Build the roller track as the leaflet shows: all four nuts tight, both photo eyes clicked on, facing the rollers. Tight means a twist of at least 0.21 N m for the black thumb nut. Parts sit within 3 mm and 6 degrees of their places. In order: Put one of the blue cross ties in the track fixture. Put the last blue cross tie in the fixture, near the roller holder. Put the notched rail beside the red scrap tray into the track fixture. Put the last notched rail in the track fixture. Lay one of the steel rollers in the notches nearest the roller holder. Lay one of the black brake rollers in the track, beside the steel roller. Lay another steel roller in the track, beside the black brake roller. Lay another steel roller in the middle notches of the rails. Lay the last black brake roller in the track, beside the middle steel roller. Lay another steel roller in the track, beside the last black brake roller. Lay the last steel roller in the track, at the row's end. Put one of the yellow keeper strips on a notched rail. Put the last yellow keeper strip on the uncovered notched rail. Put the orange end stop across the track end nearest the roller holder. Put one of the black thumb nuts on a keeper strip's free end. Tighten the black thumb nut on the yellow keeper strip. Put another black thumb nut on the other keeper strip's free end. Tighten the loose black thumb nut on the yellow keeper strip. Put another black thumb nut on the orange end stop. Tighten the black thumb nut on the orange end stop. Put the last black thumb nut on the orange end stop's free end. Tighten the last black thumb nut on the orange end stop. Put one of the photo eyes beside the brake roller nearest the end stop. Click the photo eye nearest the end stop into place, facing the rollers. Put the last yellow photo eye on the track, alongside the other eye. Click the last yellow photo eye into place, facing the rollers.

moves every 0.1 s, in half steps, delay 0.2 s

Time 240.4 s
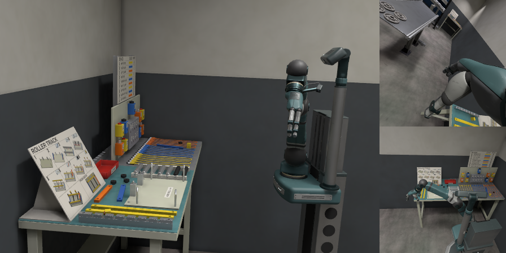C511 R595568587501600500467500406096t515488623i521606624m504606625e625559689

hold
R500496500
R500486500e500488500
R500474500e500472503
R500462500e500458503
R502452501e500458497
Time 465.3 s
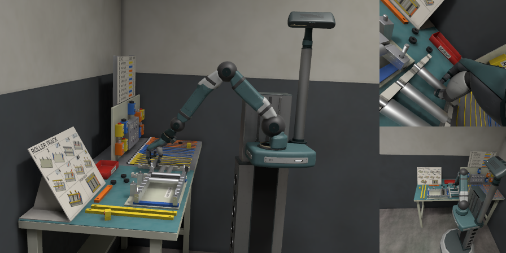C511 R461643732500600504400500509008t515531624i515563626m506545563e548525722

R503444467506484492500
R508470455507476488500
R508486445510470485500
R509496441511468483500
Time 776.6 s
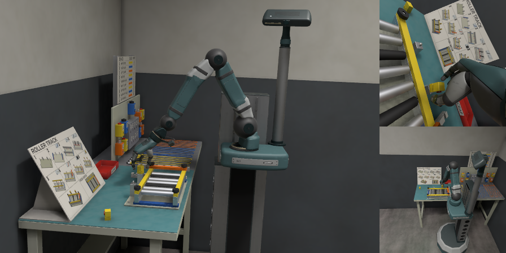C511 R450635683487597521411498454030t515516624i515577625m507544574e531512697

R504502498523472513500
R505502497518476512500
R502502497515482510500
R501500498509488505500
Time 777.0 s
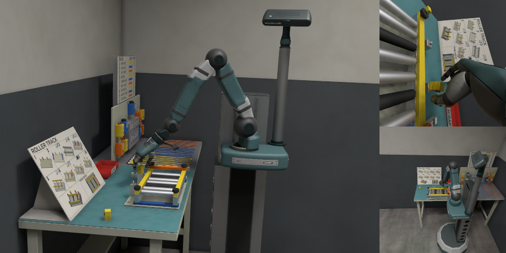C511 R450635683473591532423499436030t515516624i515577625m507544574e531512696

hold
hold
hold
hold
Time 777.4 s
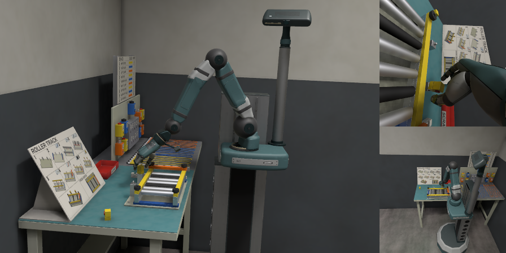C511 R450635683468588535428500431030t515516624i515577625m507544574e531512696

hold
hold
hold
R499500502
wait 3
Rt500505500i500495500
hold
Rt500505500i500495500
Rt500505500i500495500
Rt500504500i500495500
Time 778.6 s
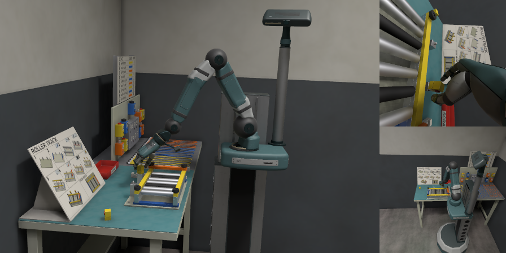C511 R450635683468588535427500431025t515519625i515574625m507544574e531512696

Rt500504500i500495500
Rt500505500i500495500
Rt500505500i500494500
Rt500505500i500494500
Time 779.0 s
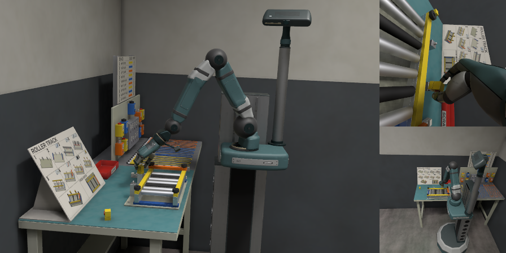C511 R450635683468588535427500431018t515524625i515568626m507544574e531512696

Rt500503499i501496499
Rt500509497i501491497m500500498
Rt501515496i502486495m500500497
Rt501516496i502485495m500500497
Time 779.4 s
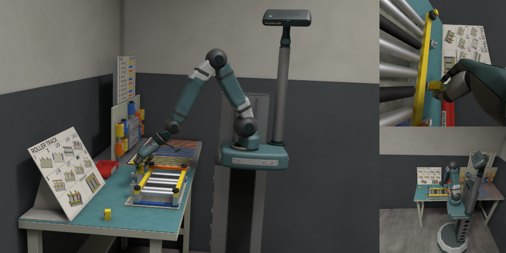C511 R450635683468588535427500431013t515526625i515565626m507544574e531512696

Rt501516496i503485495m500500497
Rm500500497
Rm500500497
Rm500500497
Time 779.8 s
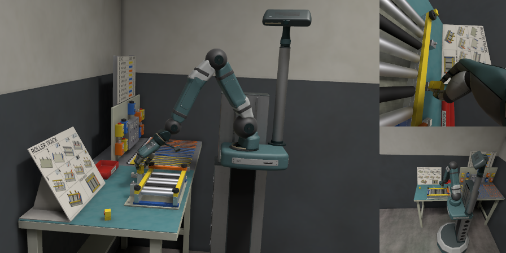C511 R450635683468588535427500431011t516528624i515564625m507544571e531512696

hold
Rm500500497
hold
Rm500500497
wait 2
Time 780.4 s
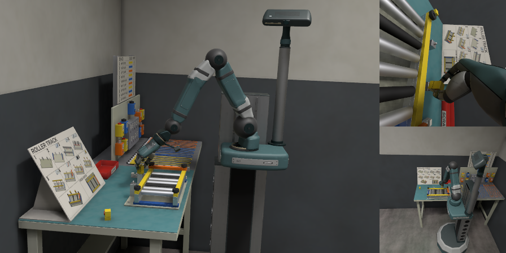C511 R450635683468588535427500431011t516528624i516564625m507544565e531512696

R500500500497502500500m500501499
R500500500496506499500
R499500502491510495500
R499498502488514493500
R498498503486518492500
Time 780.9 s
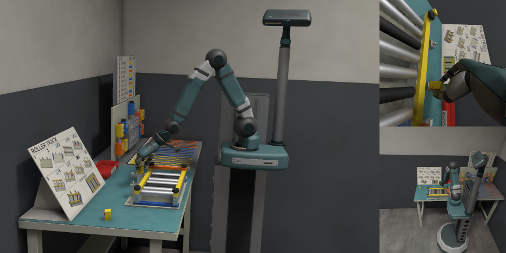C511 R450635683468589534426499433012t516528624i516564625m507545563e531512696

R498498503485518493500
R497498500485518493500
R499498502488518493500
R499498502488518493500
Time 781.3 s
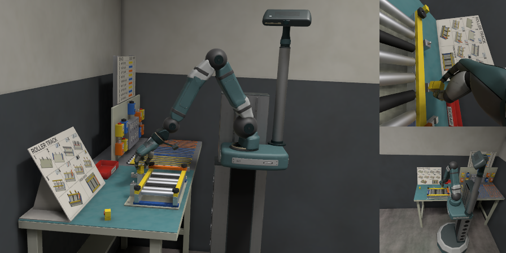C511 R450635683477593529419498442012t516528624i516564625m507545563e531512697

R499498502488518493500
R497498500487518494500
R499498502487518494500
R499498502486518492500
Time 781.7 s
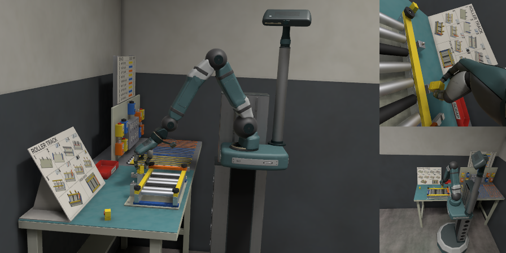C511 R450635683485596522412497452012t515528624i516564625m507545563e531512697

R499498502486518492500
R499498502488520493500
R499498502487520494500
R499498502487518494500
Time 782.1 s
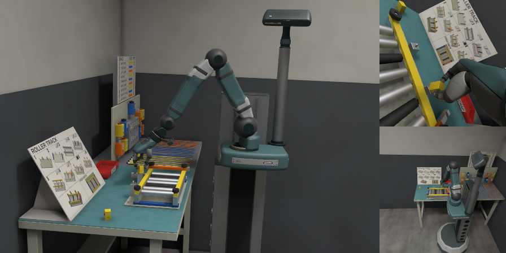C511 R450635683492599514406498465012t515528624i516564625m507545563e531512698

R500498500488518496500t503516495
R502498501487518497500
R502500501486520499500
R500500503486520499500
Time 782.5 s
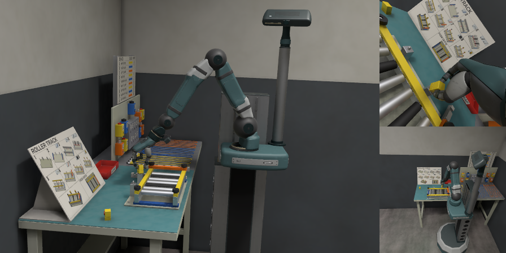C511 R450635684497600506403499478012t515528624i516564625m507545563e530512698

R500500503486520499500
R502500501486518502500
R502500501486518502500
R502500501486518502500
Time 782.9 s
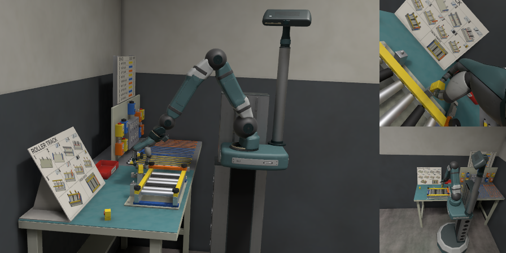C511 R450635684499600496400498492011t516529624i516564625m507545563e530512699

R502500501486520502500
R502500501486520502500
R500500500486518502500
R500500500486518502500
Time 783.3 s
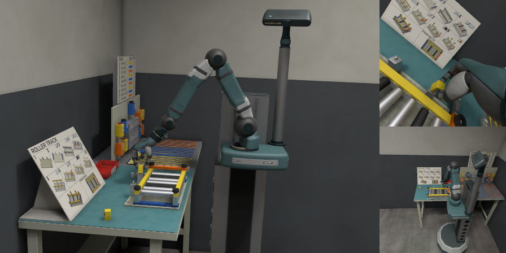C511 R450635684496599487400497505011t516529624i516564625m507545563e531512699

R502500501486518502500
R502500501484518500500
R502502501484518500500t503514496
R502502501486518502500
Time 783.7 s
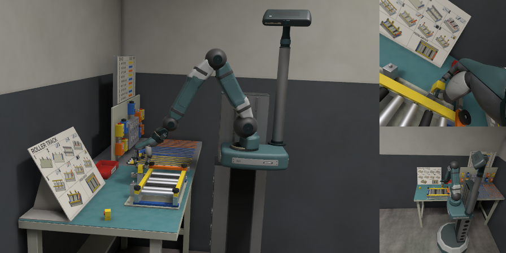C511 R450635684493597478402497518011t516529624i516564625m507545563e531512699

R502502501486516502500
R502500501489514501500
R500500500492510501500
hold
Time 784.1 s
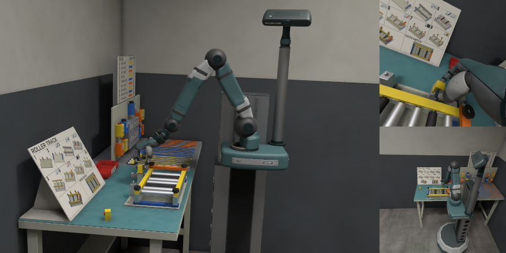C511 R450635684489594469405499531011t517529624i516564625m507545563e530512700

hold
hold
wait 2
R501500496503496500500
R499500494507490498500
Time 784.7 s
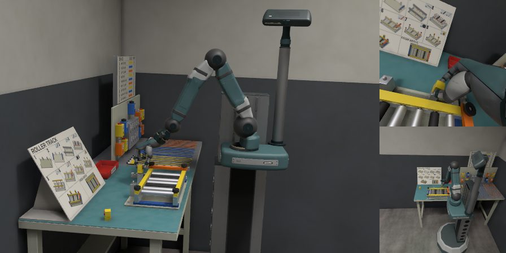C511 R450635684487593466406500535011t517529624i516564625m507545563e530512700

R499500494510488498500
R499500494508488496500
R500500497505492497500
R500500497
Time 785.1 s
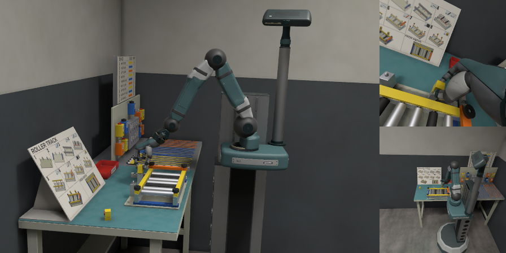C511 R450635684490595470404499529011t517529624i516564625m507545563e530512700

R500500497500500500500
Rt501514496
R501500498
hold
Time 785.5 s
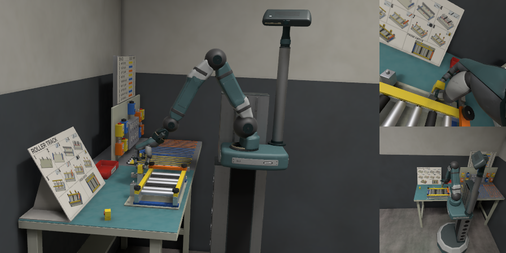C511 R450635684492595471404500527011t517529624i516564625m507545563e530512699

hold
hold
R500502497
R500504497
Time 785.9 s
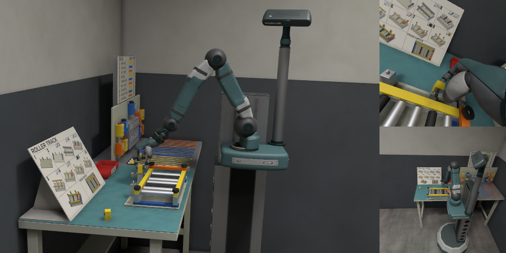C511 R450635684492595471404500527011t516529624i516564625m507545563e530512699

R500506497
R500508500
R500508500
R501508498
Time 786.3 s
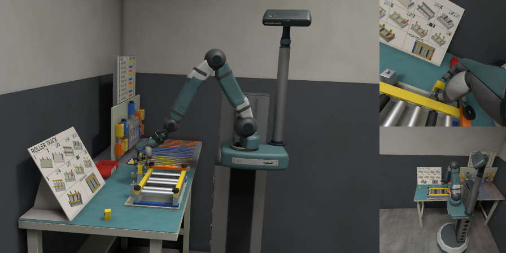C511 R450636684492595471404500527011t517529624i516564625m507545563e530512699

hold
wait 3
R500504500
R500500500
R501498498
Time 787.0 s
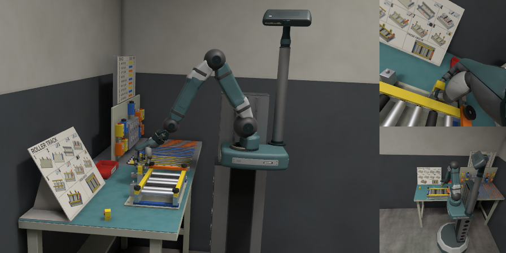C511 R450636684492595471404500527011t517528624i516563625m507545563e529512699

R501498498
R501496498
hold
hold
hold
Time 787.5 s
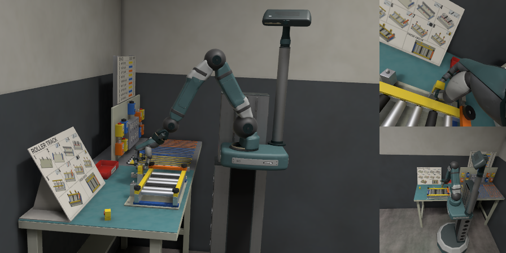C511 R450636684492595471404500527011t516528624i516564625m507545563e530512699

Rt500507498i500492498
Rt500501500i500499500
Rt500498500i500502500
Rt501496500i501504500
Rt500493500i500507500m500499503
R500500500i500507500m500499507
Rt499497500i499504500m500498507
Rt499499500m499500506
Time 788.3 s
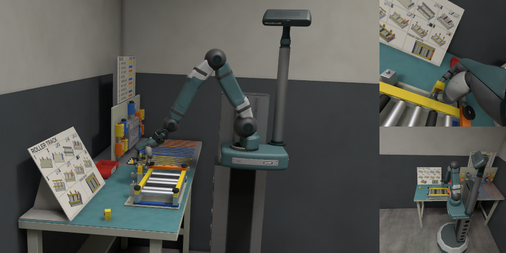C511 R450635684492595471404500527018t517524624i516569625m507545563e530512699

Rm499500505
hold
R500496500
R500490500
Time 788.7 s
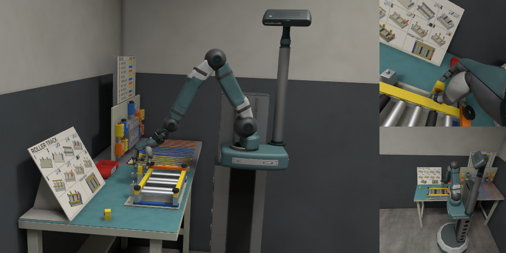C511 R450635684492595471404500527023t515521624i515573625m506543572e530512699

R500478500
R500468500
R500464500
R500472500
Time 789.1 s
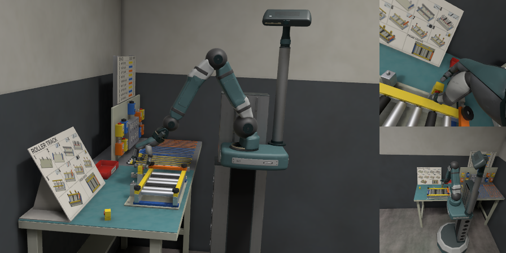C511 R450633684492595471404500527023t515521624i515573625m506543573e532511700

R500482500
hold
hold
hold
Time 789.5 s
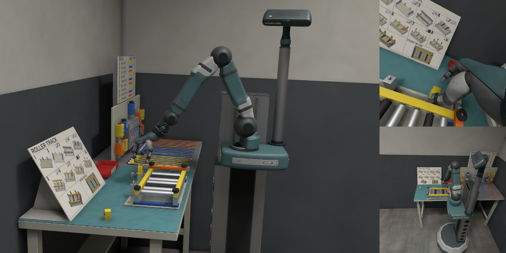C511 R450628684492595471404500527023t515521624i515573625m506543573e537509700

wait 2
R492492468500492500500
R484486433500486500500
R478490406500480500500
R477496394500478500500
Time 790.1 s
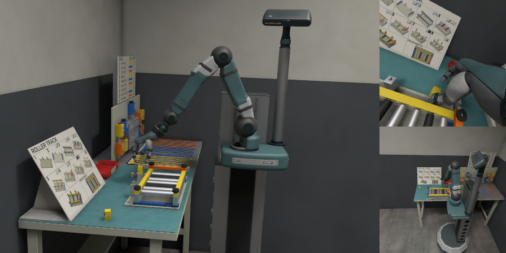C511 R449627682492595471403500525023t515521624i515573625m506543573e537509700

R476500389499478502500
R476500386497480500500
R478500387497482500500
R478500387497482500500
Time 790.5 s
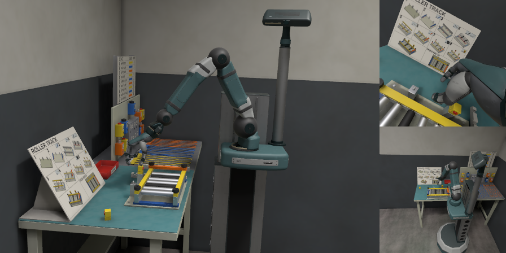C511 R445625662497596471401500511023t515521624i515573625m506543573e533511694

R477500384499482502500
R477500384500482500500
R478500387500484500500
R478500387497484500500
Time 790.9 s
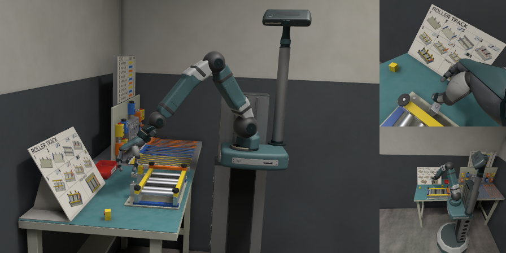C511 R440625640501595470400500498023t515521624i515573625m506543573e527516685

R478500387497486500500
R478500387497486500500
R476500389497486500500
R478504393499488502500
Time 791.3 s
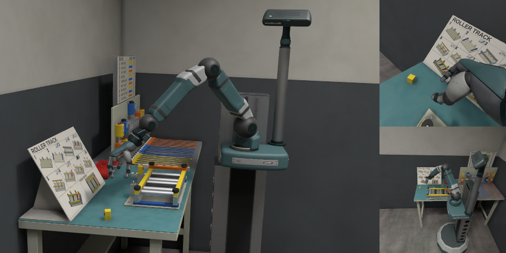C511 R435626618505595470401500486023t515521624i515573625m506543573e521523676

R482522411499490502500
R487542433497494500500
R493554464
R497552488
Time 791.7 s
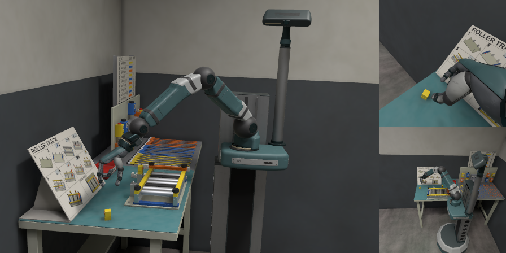C511 R431627597507595470403500478023t515521624i515573625m506543573e516532666

R500534500499500502500
hold
hold
hold
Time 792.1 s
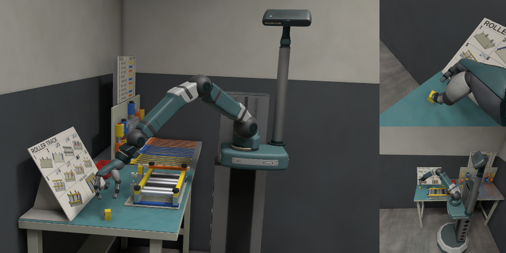C511 R430637592508595469403500477023t515521624i515573625m506543573e513539662

hold
R500530500
R500558500
R501572498
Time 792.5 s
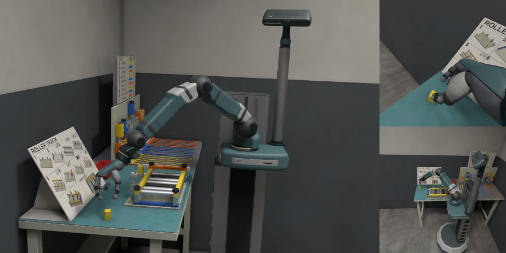C511 R430637592507595469403500477023t515521624i515573625m506543573e513539662

R500560500
R502540501
R499522502
hold
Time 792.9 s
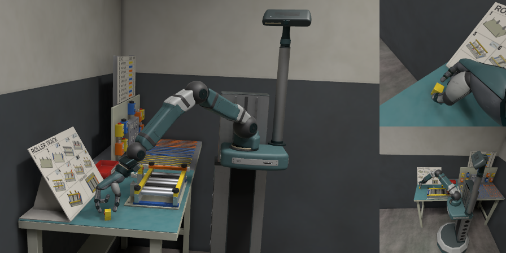C511 R430650592508595469403500477023t515521624i515573625m506543573e509546659

R500502500
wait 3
Rt500505500i500495500
hold
Ri500495500
